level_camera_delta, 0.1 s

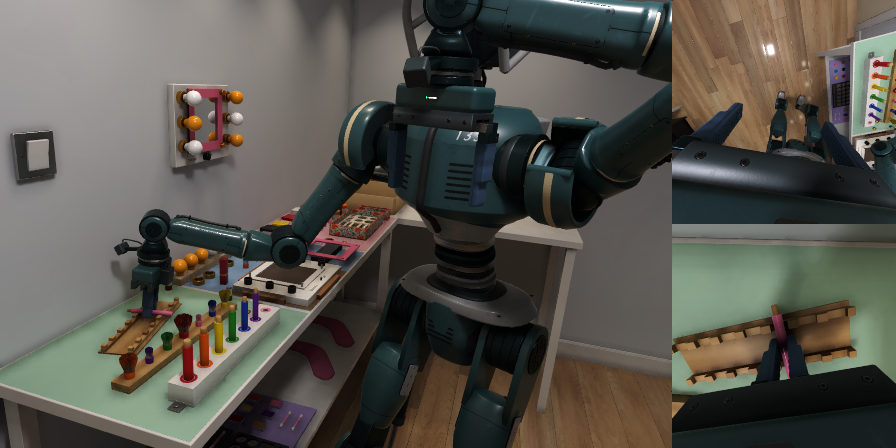R -406 534 1059, -11 99 0, 7 1 100, 12. L 128 119 607, 0 100 0, -70 0 71, 110. Base. Camera 556, 1 27 96, 100 -5 0

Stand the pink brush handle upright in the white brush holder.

R500500500500500500489 B500500500
